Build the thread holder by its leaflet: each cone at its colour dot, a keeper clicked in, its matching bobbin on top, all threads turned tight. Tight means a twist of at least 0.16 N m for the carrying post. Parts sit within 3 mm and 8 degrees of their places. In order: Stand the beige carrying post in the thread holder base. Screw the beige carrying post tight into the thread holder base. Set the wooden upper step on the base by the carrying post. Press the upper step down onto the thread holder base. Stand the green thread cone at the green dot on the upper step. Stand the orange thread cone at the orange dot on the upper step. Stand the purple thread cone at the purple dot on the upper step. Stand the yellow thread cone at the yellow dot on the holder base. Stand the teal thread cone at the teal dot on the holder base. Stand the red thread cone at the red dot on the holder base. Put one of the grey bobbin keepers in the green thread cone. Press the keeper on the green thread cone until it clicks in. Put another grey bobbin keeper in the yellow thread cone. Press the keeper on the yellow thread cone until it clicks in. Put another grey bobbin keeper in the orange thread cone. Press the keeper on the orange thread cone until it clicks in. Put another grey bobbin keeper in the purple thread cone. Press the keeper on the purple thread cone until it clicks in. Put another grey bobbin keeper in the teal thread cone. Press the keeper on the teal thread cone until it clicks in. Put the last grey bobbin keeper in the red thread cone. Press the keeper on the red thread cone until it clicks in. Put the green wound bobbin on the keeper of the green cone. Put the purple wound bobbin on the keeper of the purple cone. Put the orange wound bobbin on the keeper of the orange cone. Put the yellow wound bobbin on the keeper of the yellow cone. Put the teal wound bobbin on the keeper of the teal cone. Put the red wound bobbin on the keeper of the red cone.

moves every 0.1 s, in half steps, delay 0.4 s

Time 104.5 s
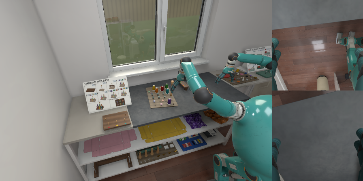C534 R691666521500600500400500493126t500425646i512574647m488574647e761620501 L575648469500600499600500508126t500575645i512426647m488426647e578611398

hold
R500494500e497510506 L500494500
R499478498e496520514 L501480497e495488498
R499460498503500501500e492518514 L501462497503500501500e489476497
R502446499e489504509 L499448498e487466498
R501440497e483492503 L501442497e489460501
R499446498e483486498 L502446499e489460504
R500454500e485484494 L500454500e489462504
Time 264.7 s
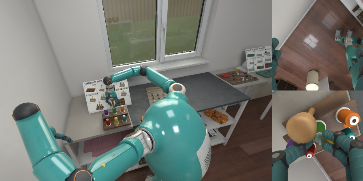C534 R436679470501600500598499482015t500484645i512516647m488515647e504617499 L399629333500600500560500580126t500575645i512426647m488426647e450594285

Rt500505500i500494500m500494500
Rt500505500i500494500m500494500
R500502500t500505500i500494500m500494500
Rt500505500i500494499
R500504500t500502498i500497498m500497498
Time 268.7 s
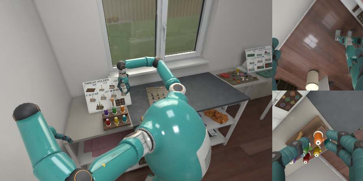C534 R464659491499600500591500458028t500477645i512522647m488522647e535607513 L399630333500600500560500580126t500575645i512426647m488426647e450594285

R598546574500534500500
R598548574499534498500
R598550574501532497500
R598550574502530499500
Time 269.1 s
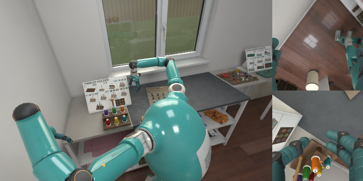C534 R486666507499600499578500438028t500477645i512522647m488522647e560611517 L399629333500600500560500580126t500575645i512426647m488426647e450594285

R597552572500528500500
R597554572500528500500
R594556571502524499500
R590560567502520499500
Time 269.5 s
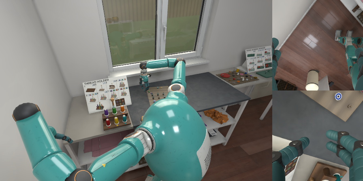C534 R507677523500600499560500420028t500477645i512522647m488522647e581613513 L399629333500600500560500580126t500575645i512426647m488426647e450594285

R581562560500516500500
R558556543500512500500
R535544526502508499500
R516526512
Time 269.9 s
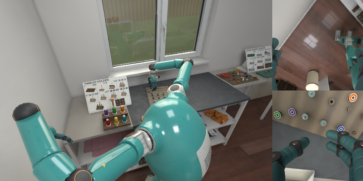C534 R528688539500600500543500410028t500477645i512522647m488522647e594613507 L399629333500600500560500580126t500575645i512426647m488426647e450594285

hold
hold
hold
hold
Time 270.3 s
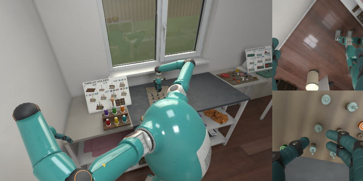C534 R541700548500600500534500406028t500477645i512522647m488522647e596613506 L399629333500600500560500580126t500575645i512426647m488426647e450594285

R499510498
R501522497
R503532496
R501534497
R502532499
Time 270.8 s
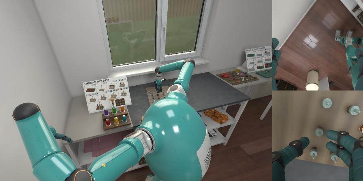C534 R542701549500600500534500406028t500477645i512522647m488522647e596613507 L399629333500600500560500580126t500575645i512426647m488426647e450594285

R500524500
R500514500
hold
hold
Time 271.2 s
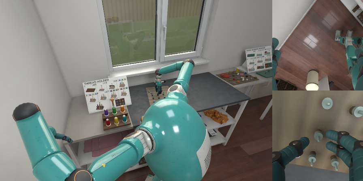C534 R542707548500600500534500406028t500477645i512522647m488522647e595615508 L399629333500600500560500580126t500575645i512426647m488426647e450594285

hold
Rt500505500i500495500m500494500
hold
Rt500505500i500495500m500494500
